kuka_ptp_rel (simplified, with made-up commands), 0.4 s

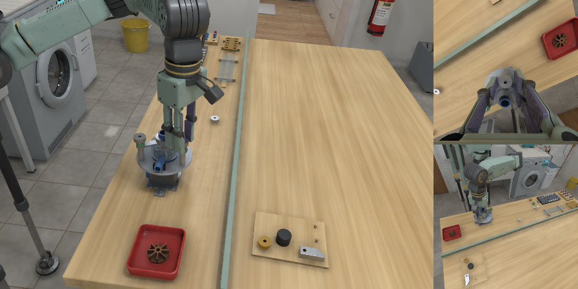R joints -17 113 83 90 66 96 -31, 668 -276 988, -1 0 -100, -70 -71 1, 32. Torso joints 618. Camera 617 -852 1413, 17 78 -60, 98 -16 6

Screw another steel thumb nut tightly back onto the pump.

PTP_REL {A1 0.16, A2 -0.77, A3 -0.64, A4 0.05, A5 0.87, A6 0.76, A7 -51.21}
